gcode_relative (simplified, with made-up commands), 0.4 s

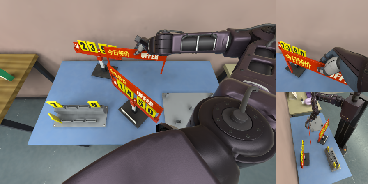R 491 -243 302, 36 45 -82, 80 -60 2, 1, tips 12 32 104, 18 46 105, 2 46 106, -10 58 102, -23 60 92. Base. Camera 107 -36 698, 42 -24 -88, -50 -87 0

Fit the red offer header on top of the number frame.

G91 G1 X68.2 Y65.7 Z18.3 A0.2 B-0.5 C-1.9 S0.0
